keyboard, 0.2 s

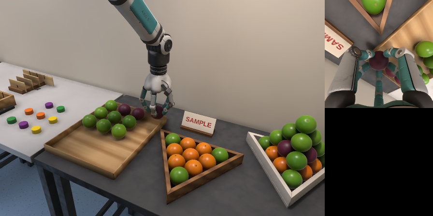R -2 460 806, 0 100 0, -83 0 56, 44, tips 0 -30 146, 30 -9 147, 17 25 146, -17 24 146, -29 -10 146. Base. Camera 1404, 2 49 87, 100 -4 0

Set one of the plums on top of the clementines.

> d21 r16 s37 x14
